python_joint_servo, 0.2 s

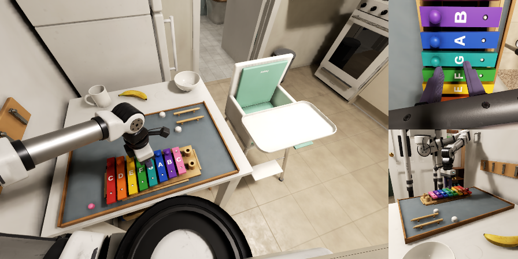R joints -86 108 101 136 85 70 20, 554 116 102, 0 0 -100, -92 -39 0, 33. Torso joints 611. Base. Camera 244 -11 645, 61 -9 -79, -14 -99 0
arm.servo_j([-1.501, 1.890, 1.759, 2.376, 1.480, 1.216, 0.344])
arm.gripper.move(0.033)
torso.move(0.611)
base.move(0.000, 0.000, 0.000)

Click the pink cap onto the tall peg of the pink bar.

arm.servo_j([-1.702, 1.908, 1.776, 2.383, 1.481, 1.192, 0.290])
